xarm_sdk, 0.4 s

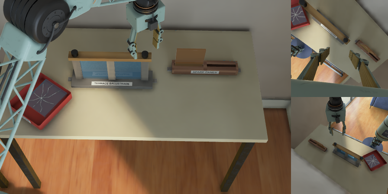R 704 -523 327, 0 0 -100, 54 -84 0, 89. Camera -313 -532 1614, 52 0 -85, 2 -100 1
arm.set_servo_cartesian([704.1, -522.7, 327.2, 179.8, 0.1, 32.6])
arm.set_gripper_position(431)

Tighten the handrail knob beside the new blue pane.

finish()
